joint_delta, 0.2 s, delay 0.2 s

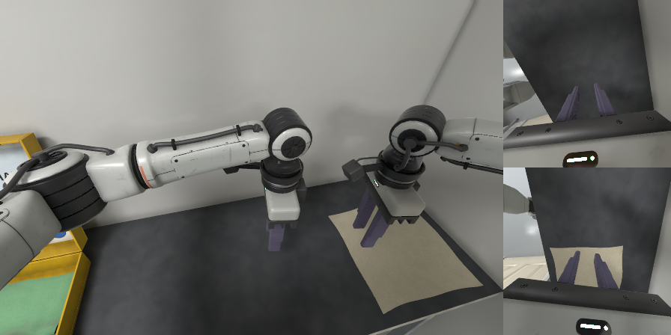R joints 92 46 -101 100 -90 81 -41, 470 -223 99, -1 0 -100, 100 9 -1, 36. L joints 76 6 -80 82 75 -97 -11, 452 -27 97, -1 1 -100, 100 9 -1, 36. Torso joints 376. Base. Head 3 41. Camera 155 4 553, 75 4 -66, 5 -100 0

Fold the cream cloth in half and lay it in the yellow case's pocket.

R500498500499500501500500 L499502500502499501500500 B511499398 E500500
